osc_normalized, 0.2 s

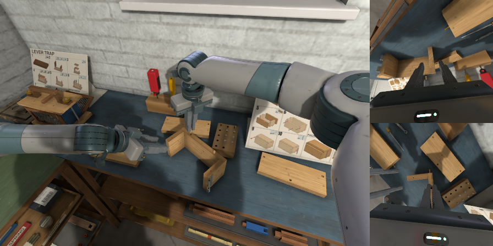R 683 81 140, 9 9 -99, 70 -71 0, 6. L 598 175 107, 61 -36 -71, 51 86 0, 50. Base. Camera 226 -60 636, 67 24 -70, 30 -95 -4

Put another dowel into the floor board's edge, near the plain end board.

[-0.001, -0.004, -0.039, 0.000, 0.000, 0.000, 1.00, 0.000, 0.000, 0.000, 0.000, 0.000, 0.000, 0.22, 0.000, 0.000, 0.000]
